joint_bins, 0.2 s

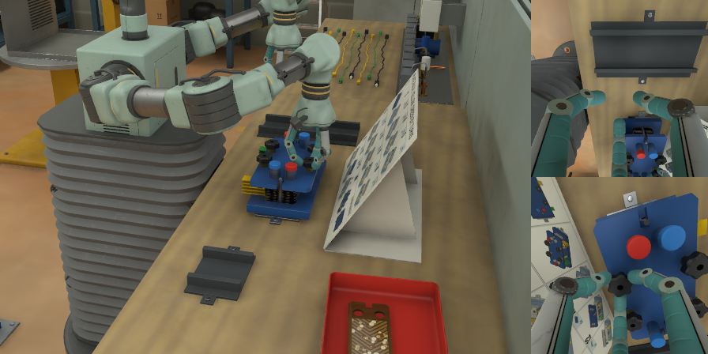R joints 104 34 -90 95 -121 124 64, 505 -178 105, -2 -4 -100, -71 71 -1, 27, tips 0 -21 146, 19 10 146, -19 12 145. L joints 107 39 -72 120 -114 136 67, 369 163 175, 0 0 -100, 86 51 0, 43, tips 0 29 147, 26 -15 146, -25 -15 146. Torso joints 247. Base. Camera 688 -1395 692, -20 87 -46, 97 23 1

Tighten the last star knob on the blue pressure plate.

121 128 139 128 116 140 207 23 128 128 128 128 128 128 128 128 128 128 128 128 128 128 128 128 78 128 128 128 128 128 128 128 128 128 128 128 128 128
